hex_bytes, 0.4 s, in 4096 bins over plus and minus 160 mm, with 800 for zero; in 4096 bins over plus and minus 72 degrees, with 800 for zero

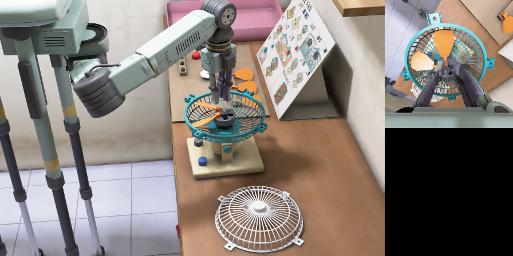R 47 883 1350, 0 100 -1, 74 0 68, 21. Base. Camera 1084, -2 59 81, 100 3 0

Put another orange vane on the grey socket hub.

B14B818088107EDB53D0B800800800
